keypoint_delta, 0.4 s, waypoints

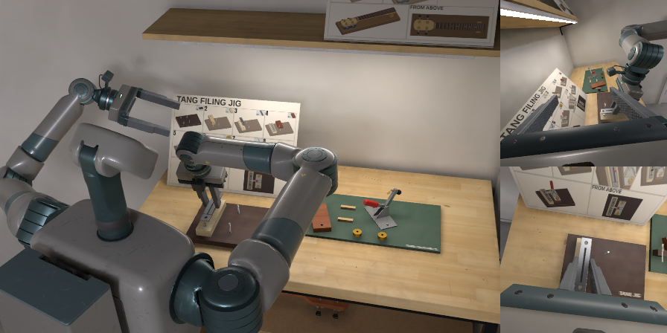R -170 1029 1374, 9 94 34, 96 0 -26, 25. L -274 810 1496, 94 34 -8, -11 8 -99, 128. Base. Camera 1114, -3 55 83, 100 6 0

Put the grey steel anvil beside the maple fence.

R493511498526498497478498511 L500499500500501500500501500 B500501500
